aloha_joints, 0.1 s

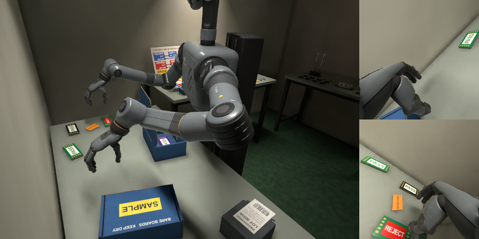R joints 12 42 -8 113 38 -76 14, 578 -307 140, -1 -1 -100, 98 20 -1, 61, tips 17 8 123, 27 85 124, 6 85 124, -16 85 121. L joints 23 87 -49 140 29 -67 85, 475 253 140, 0 1 -100, -98 -18 0, 67, tips 17 -5 124, 27 -88 124, 6 -88 125, -16 -88 121. Torso joints 660. Base. Camera 343 916 644, -18 -87 -46, -98 18 3
[0.399, 1.516, -0.863, 2.437, 0.500, -1.164, 1.477, 0.70, 0.017, -0.005, 0.124, 0.027, -0.088, 0.124, 0.006, -0.088, 0.125, -0.016, -0.088, 0.121, 0.208, 0.740, -0.148, 1.966, 0.666, -1.330, 0.247, 0.63, 0.017, 0.008, 0.123, 0.027, 0.085, 0.124, 0.006, 0.085, 0.124, -0.016, 0.085, 0.121, 0.660, 0.000, 0.000, 0.000]

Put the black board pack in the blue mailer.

[0.430, 1.459, -0.878, 2.419, 0.496, -1.214, 1.476, 0.71, 0.017, -0.004, 0.124, 0.027, -0.090, 0.124, 0.006, -0.090, 0.125, -0.016, -0.090, 0.121, 0.242, 0.734, -0.166, 1.932, 0.670, -1.324, 0.235, 0.65, 0.017, 0.007, 0.123, 0.027, 0.087, 0.124, 0.006, 0.087, 0.124, -0.016, 0.087, 0.121, 0.660, 0.000, 0.000, 0.000]
